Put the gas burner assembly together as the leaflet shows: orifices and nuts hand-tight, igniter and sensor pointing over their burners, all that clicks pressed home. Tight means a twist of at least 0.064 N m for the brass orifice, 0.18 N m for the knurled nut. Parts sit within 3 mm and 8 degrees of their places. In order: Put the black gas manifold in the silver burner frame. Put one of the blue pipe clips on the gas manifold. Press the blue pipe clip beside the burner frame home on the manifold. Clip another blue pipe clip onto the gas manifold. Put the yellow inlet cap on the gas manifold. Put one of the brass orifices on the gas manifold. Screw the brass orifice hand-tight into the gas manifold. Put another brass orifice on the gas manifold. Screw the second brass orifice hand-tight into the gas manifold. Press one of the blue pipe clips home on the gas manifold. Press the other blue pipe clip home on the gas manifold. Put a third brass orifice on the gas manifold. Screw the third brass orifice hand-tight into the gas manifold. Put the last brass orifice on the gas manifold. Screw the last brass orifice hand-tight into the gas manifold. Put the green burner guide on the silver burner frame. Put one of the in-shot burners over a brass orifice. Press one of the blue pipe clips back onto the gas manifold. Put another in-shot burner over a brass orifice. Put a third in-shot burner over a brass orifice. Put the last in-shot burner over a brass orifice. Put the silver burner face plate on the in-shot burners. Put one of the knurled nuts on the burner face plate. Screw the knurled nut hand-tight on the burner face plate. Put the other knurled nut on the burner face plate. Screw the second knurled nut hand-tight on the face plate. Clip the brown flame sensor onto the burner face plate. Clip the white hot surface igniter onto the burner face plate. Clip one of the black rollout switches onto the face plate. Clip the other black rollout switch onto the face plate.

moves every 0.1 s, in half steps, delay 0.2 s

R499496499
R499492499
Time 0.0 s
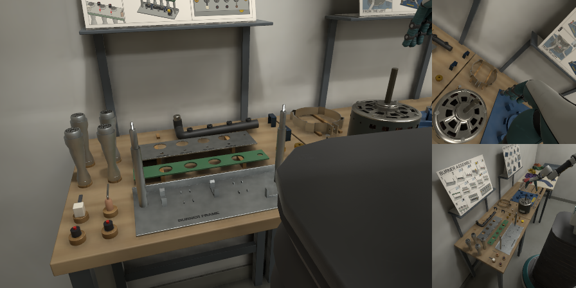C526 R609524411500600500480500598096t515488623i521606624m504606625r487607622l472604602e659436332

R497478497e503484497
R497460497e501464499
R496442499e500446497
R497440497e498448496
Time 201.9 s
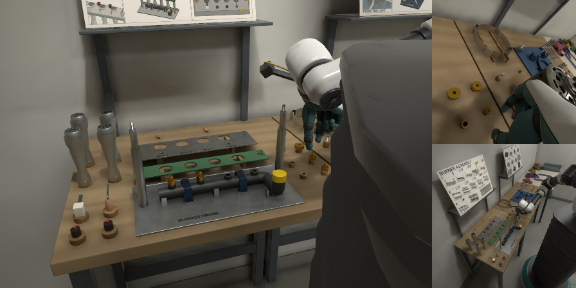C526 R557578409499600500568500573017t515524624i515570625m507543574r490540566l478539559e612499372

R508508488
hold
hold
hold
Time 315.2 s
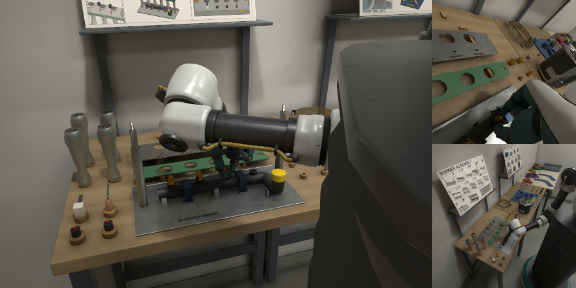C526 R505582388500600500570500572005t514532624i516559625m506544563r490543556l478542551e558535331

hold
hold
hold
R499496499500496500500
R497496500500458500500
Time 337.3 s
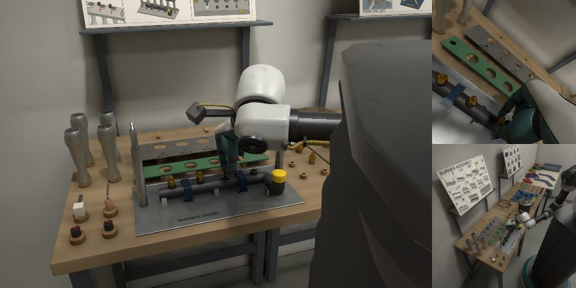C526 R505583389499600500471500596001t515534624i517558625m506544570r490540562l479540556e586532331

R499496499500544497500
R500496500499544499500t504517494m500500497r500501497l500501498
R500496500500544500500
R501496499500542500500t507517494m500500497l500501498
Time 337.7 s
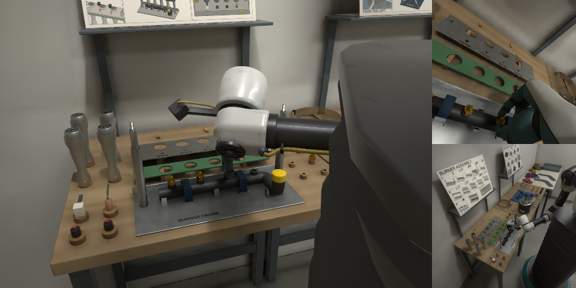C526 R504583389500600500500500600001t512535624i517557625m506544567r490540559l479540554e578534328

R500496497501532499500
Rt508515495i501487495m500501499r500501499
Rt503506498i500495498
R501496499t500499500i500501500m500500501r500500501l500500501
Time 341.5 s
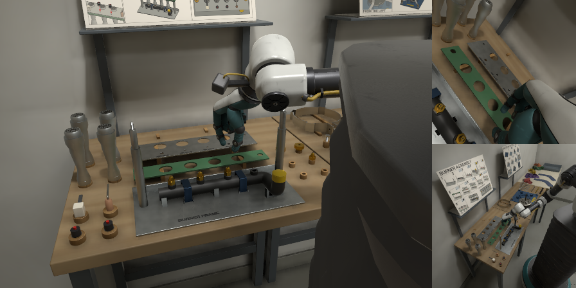C526 R506574404501600500438500578014t515526624i515568625m507543574r490541566l479539559e597520358

R509502522499458501500
R510504524500458500500
R512506522500458500500
R515504522500458500500
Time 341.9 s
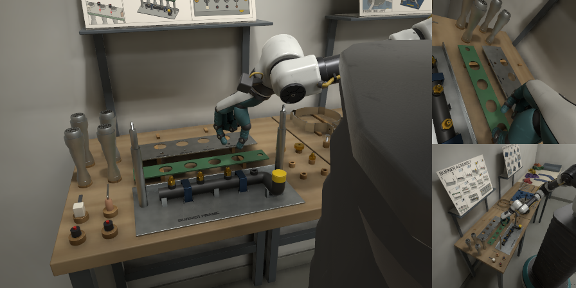C526 R508576409500600500418500557015t515526624i515568625m507543574r490541566l479539559e602509371

R516504521500458500500
R519504521500458500500
R520506519500456500500
R522506521500458500500t500499500i500501500
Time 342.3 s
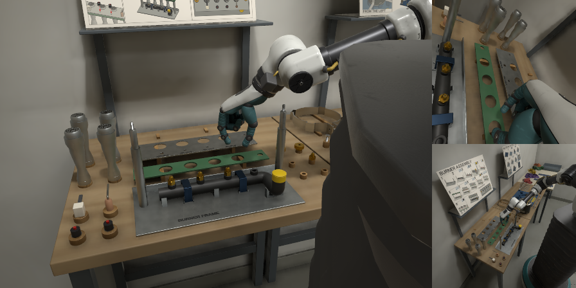C526 R511577414500600500405500532015t515525624i515568625m507543574r490541566l479539559e603497380

R523506519500458500500
R524504518500460500500
R526504516501458499500
R527502512500458497500
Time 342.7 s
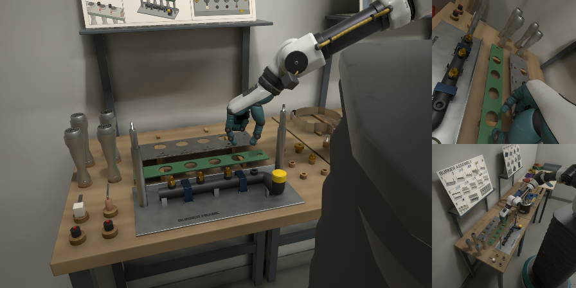C526 R516579418500600500400500504016t515525624i515569625m507543574r490541566l479539559e601488388

R529502511499456499500
R529500511499456501500
R531502508499456501500
R533502506500458500500
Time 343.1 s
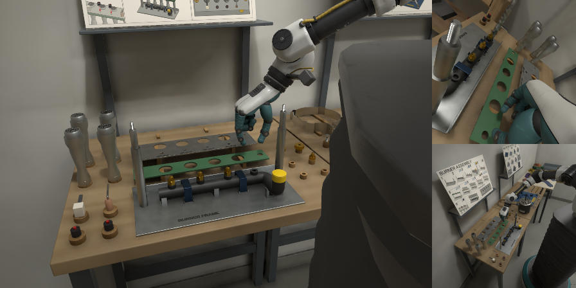C526 R521581421500600501403500476016t515525624i515569625m507543574r490541566l479539559e596482393

R534500505499458499500
R537500505499458499500
R537498502500456500500
R538498501501456499500
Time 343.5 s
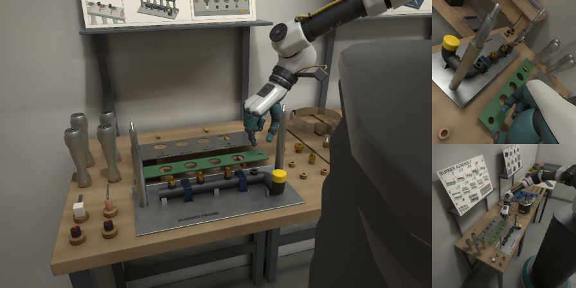C526 R528581423500600500414500450016t515525624i515569625m507543574r490541566l479539559e594485393

R540496499501458499500
R540494496500458497500
R539494493499458499500
R539494493500456500500
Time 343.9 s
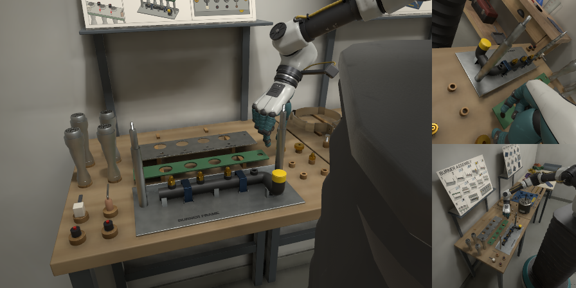C526 R535582424499600500431500427016t515525624i515569625m507543574r490541566l479539559e591488393

R541492492500458500500
R541492489501458499500
R544492486500458497500
R542492485500458500500
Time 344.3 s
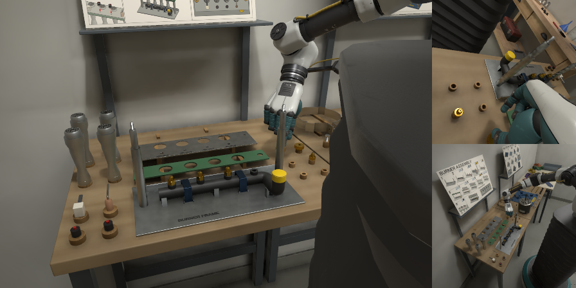C526 R543581423499600500455500411016t515525624i515569625m507543574r490541566l479539559e590489392

R542492485500458500500
R542494482501458499500
R541502481500458497500
R541508481499460499500
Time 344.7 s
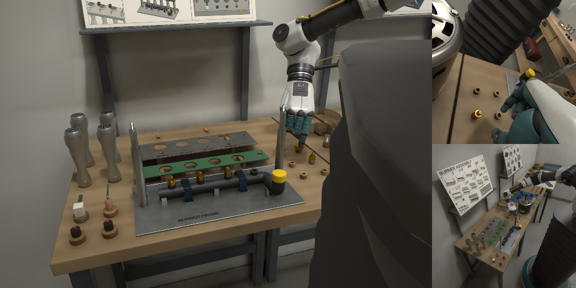C526 R552580420499600500482500402016t515525624i515569625m507543574r490541566l479539559e592487393

R527508487499474499500
R513500493500488500500
hold
hold
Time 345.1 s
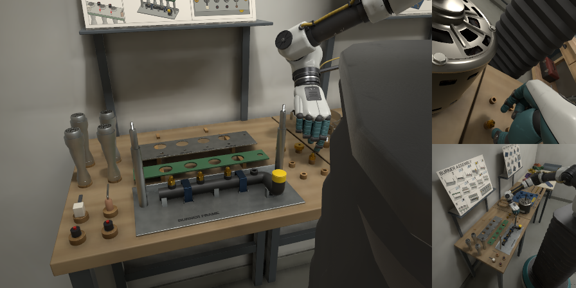C526 R558582418500600500504500400016t515525624i515569625m507543574r490541566l479539559e594487392

hold
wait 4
R499514499501500499500
R499532499
R498538496
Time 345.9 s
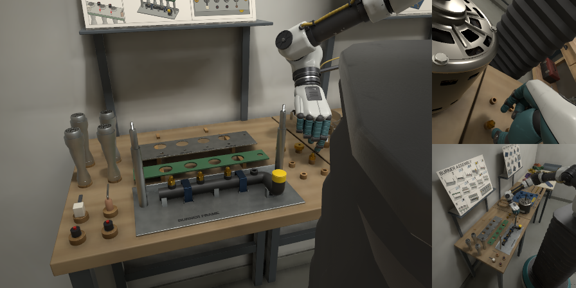C526 R558582417499600500505500400016t515525624i515569625m507543574r490541566l479539559e594487392

R498530496
R498518496
R498510496
R499502499
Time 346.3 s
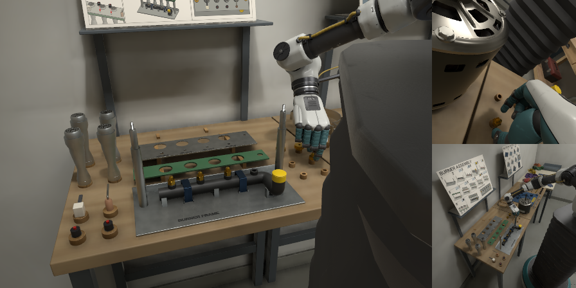C526 R558588418500600500505500400016t515525624i515569625m507543574r490541566l479539559e591496388

hold
hold
hold
Rt500504500i500496500
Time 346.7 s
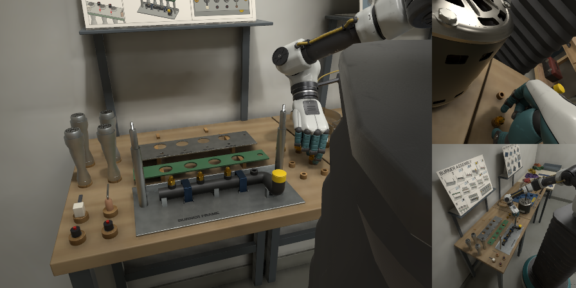C526 R558590417500600500505500400016t515525624i515569625m507543574r490541566l479539559e590498387

hold
Ri500496500
Rt500503500i500496500
Ri500496500
Rt500503500i500496500
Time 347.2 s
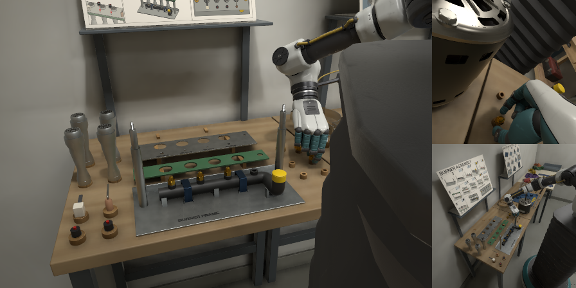C526 R558590417500600500505500400011t515528624i516566625m507543574r490541566l479539559e590498387

Ri500495500
Rt500503500i500495500
Ri501495500
Rt499500500i500498499
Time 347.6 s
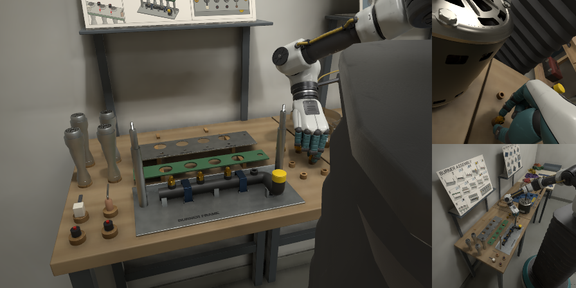C526 R558590417500600500505500400005t515531624i516560626m507543574r490541566l479539559e590498387

Rt500504499i501494498m500500499r500500499l500500499
Rt501509497i501491496m500500497r500500497l500500497
Rt502511497i502490497
Rt502511497m500500497r500500497l501500497
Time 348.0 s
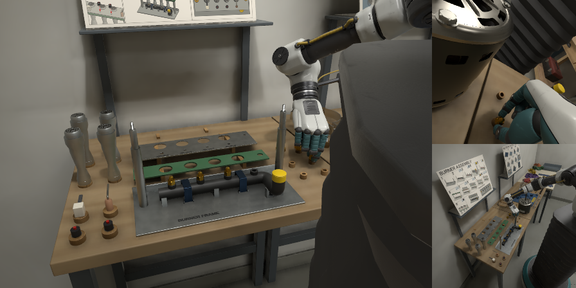C526 R558590417500600500505500400004t515531624i516557625m507543574r490541565l479539559e590498387

Rm500500497r500500497
Rm500500497l501501498
Rm500500497r500500497l500501498
R499494499
